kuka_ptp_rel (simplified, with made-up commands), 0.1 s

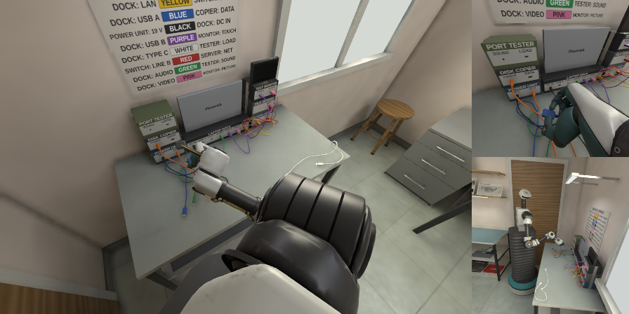R joints -10 25 122 -6 -67 89, 442 -360 941, 53 25 -81, 47 -88 4, 5, tips 18 32 108, 18 59 109, 6 45 62, -10 44 56, -22 42 50. Torso joints 396. Base. Head -56 48. Camera 39 -70 1496, 36 -55 -75, -83 -56 1

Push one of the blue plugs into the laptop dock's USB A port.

PTP_REL {A1 2.35, A2 -0.40, A3 -3.32, A4 -2.66, A5 -1.94, A6 3.66}
GRIP(0.0)
